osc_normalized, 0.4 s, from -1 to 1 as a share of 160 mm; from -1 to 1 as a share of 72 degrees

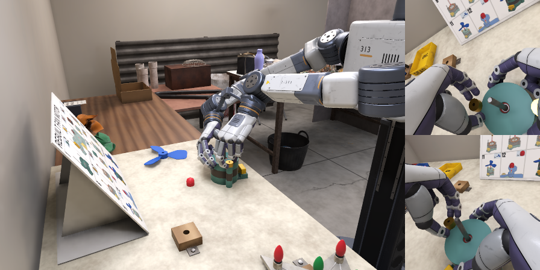R 581 -110 63, -20 77 -60, 97 26 0, 78, tips 15 -1 125, 23 91 126, 6 92 125, -11 43 56, -22 42 51. L 588 -60 83, 0 0 -100, -94 -33 -1, 28, tips 15 -25 124, 24 -68 125, 6 -68 126, -10 -40 66, -21 -40 59. Base. Camera 942 578 462, -36 -85 -38, -92 40 -2

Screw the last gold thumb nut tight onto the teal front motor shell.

[0.000, 0.000, 0.000, 0.000, 0.000, 0.000, -0.31, 0.000, 0.000, 0.000, 0.000, 0.000, 0.000, 0.000, 0.000, 0.000, 0.000, 0.000, 0.000, 0.000, 0.000, 0.000, -0.001, 0.010, -0.003, 0.000, 0.000, 0.000, 0.95, -0.001, -0.031, 0.001, 0.000, 0.042, 0.000, 0.000, 0.037, 0.001, 0.000, 0.000, 0.000, 0.000, 0.000, 0.000, 0.000, 0.000, 0.000]
